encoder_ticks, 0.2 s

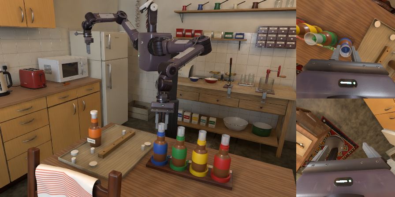R joints -26 143 30 92 -78 45 123, 487 -339 493, 0 0 -100, 0 -100 0, 110. L joints 78 120 -101 105 -56 -12 -43, 229 645 214, 13 27 -95, 90 -44 0, 33. Torso joints 846. Base. Camera 613 1503 646, -33 -90 -29, -94 33 3
1749,3671,2385,3097,1156,2561,3448,110,2936,3415,894,3241,1416,1906,1554,33,846,0,0,2048

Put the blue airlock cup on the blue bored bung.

1753,3669,2383,3097,1154,2562,3445,110,2934,3420,899,3247,1411,1911,1553,51,846,0,0,2048
